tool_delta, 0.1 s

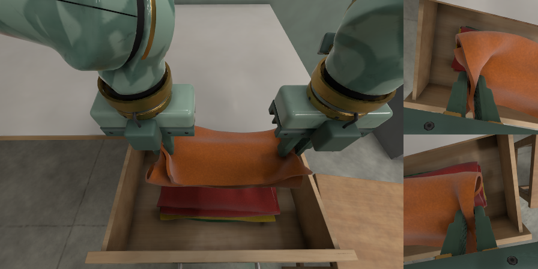R 147 261 159, 0 100 7, 100 0 1, 13. L -64 261 162, 0 100 9, 100 0 0, 11. Base. Head 0 54. Camera 1159, 0 81 58, 100 0 0

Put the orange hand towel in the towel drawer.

R500499500500500500494 L500499500500500499496 B500488500 E500501
